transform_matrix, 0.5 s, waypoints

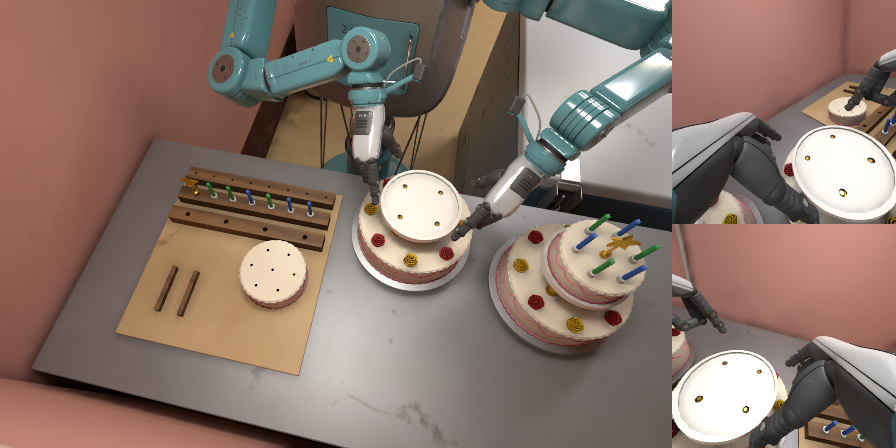R 438 118 213, 6 43 -90, 99 -14 0, 70, tips 15 -12 123, 15 102 125, 6 44 74. L 462 273 213, -5 -41 -91, -99 14 -1, 72, tips 15 12 123, 15 -106 124, 6 -44 74. Base. Camera 866 159 842, -43 -14 -89, -30 95 0
right matrix: 0.124 0.990 0.062 0.438 0.891 -0.139 0.432 0.118 0.436 0.002 -0.900 0.213; gripper: 0.070; thumb: 0.015 -0.012 0.123; index: 0.015 0.102 0.125; middle: 0.006 0.044 0.074
left matrix: -0.130 -0.990 -0.053 0.462 -0.901 0.140 -0.410 0.273 0.414 -0.005 -0.910 0.213; gripper: 0.072; thumb: 0.015 0.012 0.123; index: 0.015 -0.106 0.124; middle: 0.006 -0.044 0.074
base: 0.000 0.000 0.000

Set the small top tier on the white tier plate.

right matrix: 0.120 0.990 0.069 0.437 0.890 -0.138 0.434 0.118 0.440 0.009 -0.898 0.293; gripper: 0.071; index: 0.015 0.106 0.123; middle: 0.007 0.044 0.074
left matrix: -0.133 -0.990 -0.046 0.462 -0.902 0.141 -0.408 0.273 0.411 -0.013 -0.912 0.292; gripper: 0.073
